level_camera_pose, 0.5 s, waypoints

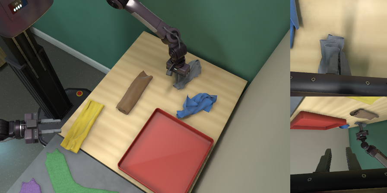R -331 973 396, 93 31 21, -22 0 98, 32. L 197 1130 730, 14 99 -10, -80 17 58, 3. Base. Camera 1957, 2 88 48, 100 -2 0
R417743349593531521478500598032 L549782432514599490420517558003 B500500500

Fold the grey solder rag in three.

L549780432519597486422524557000
